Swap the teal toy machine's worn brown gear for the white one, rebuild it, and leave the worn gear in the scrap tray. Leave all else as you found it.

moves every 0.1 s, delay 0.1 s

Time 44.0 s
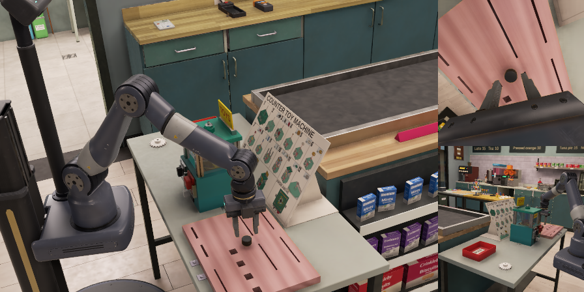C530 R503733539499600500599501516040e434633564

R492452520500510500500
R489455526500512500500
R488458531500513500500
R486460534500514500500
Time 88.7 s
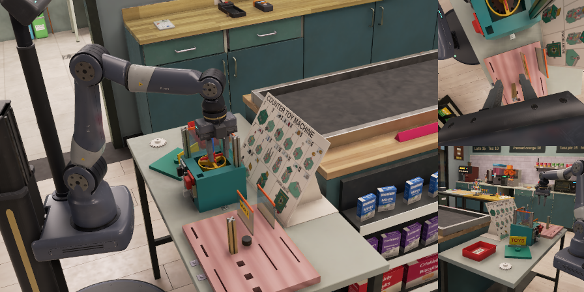C530 R486689573500600499595500533036e403616582

R489486549501512500500
R489488551501513500500
R488492550501513500500
R489498549500513500500
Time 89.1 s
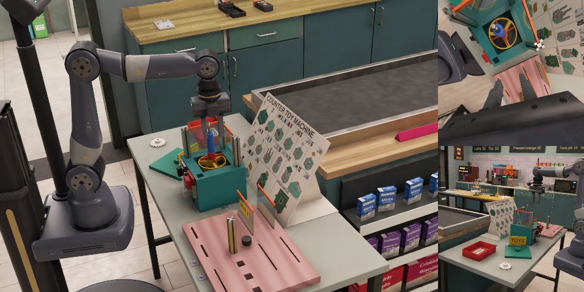C530 R482684595500600499599501515036e399616586

R490505546500513500500
R493515534501509500500
R495523520501505500500
R497529509
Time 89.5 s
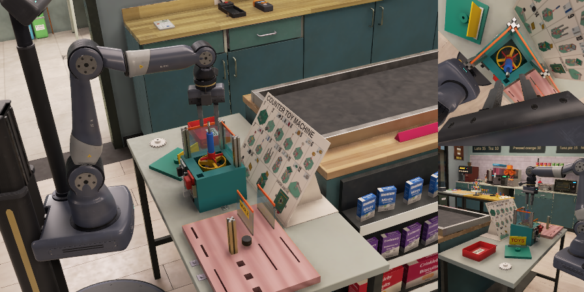C530 R479688612500600499600500499036e400616589

R499529502
R500524499
R500516499
R500507499
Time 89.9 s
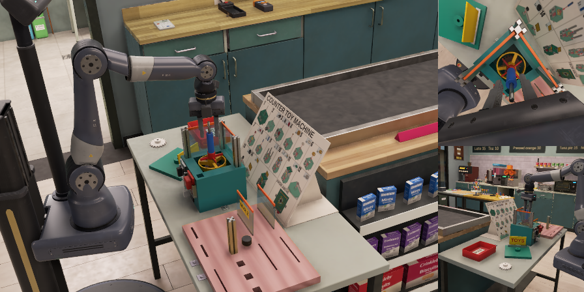C530 R479699613500600499600500498036e402617590

hold
hold
hold
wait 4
R500499498500501500500
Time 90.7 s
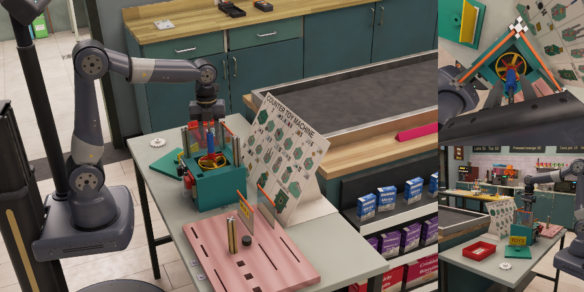C530 R479700613500600499600500498036e402617590

R499499498500501500464
hold
hold
hold
